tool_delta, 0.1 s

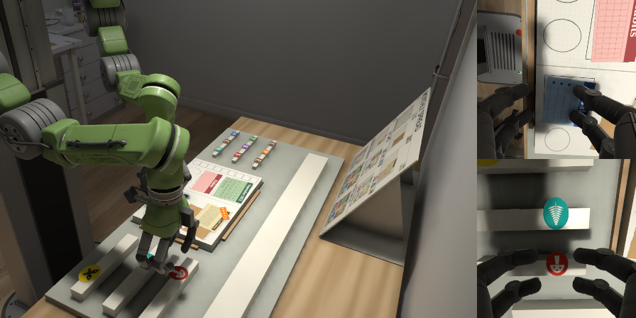R -107 586 563, 0 100 0, 43 0 90, 36, tips 19 -26 131, 18 26 130, -18 26 130, -18 -26 131. L -151 607 806, 1 100 0, 92 -1 -38, 50, tips 19 27 147, 18 -40 146, -18 -38 148, -18 25 149. Base. Camera 657, 2 53 85, 100 -5 0

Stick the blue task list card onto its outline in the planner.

R500500500500500500501t500500500i500500500m500500500r500500500 L500498499504500502501t500500500i500499500m500499500r500505498 B500500500
